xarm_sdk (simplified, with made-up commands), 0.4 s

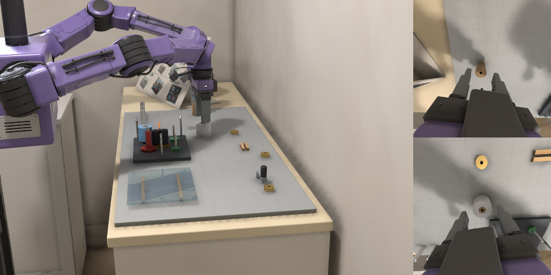R 578 68 80, 0 0 -100, 3 -100 0, 68. L 603 307 80, 0 0 -100, -24 -97 0, 49. Base. Camera 230 -1585 574, 20 93 -32, 98 -22 -2
right.set_servo_cartesian([578.0, 68.5, 79.9, 179.9, 0.0, 1.8])
right.set_gripper_position(611)
left.set_servo_cartesian([603.4, 306.6, 79.7, 179.9, -0.1, -13.6])
left.set_gripper_position(440)
base.move(0.0, 0.0, 0.0)

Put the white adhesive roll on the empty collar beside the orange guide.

right.set_servo_cartesian([579.8, 67.3, 48.0, 179.9, 0.0, 1.8])
left.set_servo_cartesian([603.6, 306.7, 79.9, 179.9, -0.1, -13.6])
